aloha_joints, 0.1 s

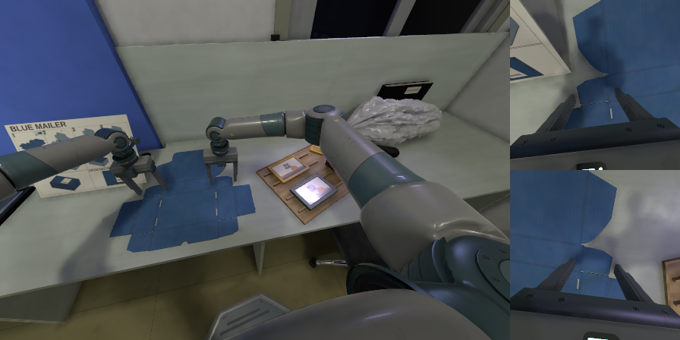R joints 82 22 -96 85 -95 77 -107, 657 -67 23, 1 6 -100, -16 -99 -6, 95. L joints 86 33 -102 76 93 -74 33, 706 234 24, -2 -6 -100, -16 -99 6, 96. Torso joints 635. Base. Head -20 46. Camera 133 -27 611, 65 -24 -72, -34 -94 0
[1.504, 0.582, -1.775, 1.328, 1.629, -1.294, 0.575, 0.75, 1.438, 0.380, -1.674, 1.486, -1.666, 1.347, -1.863, 0.74, 0.635, 0.000, 0.000, 0.000, -0.351, 0.800]

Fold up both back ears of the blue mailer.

[1.485, 0.577, -1.780, 1.317, 1.619, -1.272, 0.571, 0.75, 1.420, 0.377, -1.681, 1.475, -1.682, 1.330, -1.867, 0.74, 0.634, 0.000, 0.000, 0.000, -0.350, 0.800]
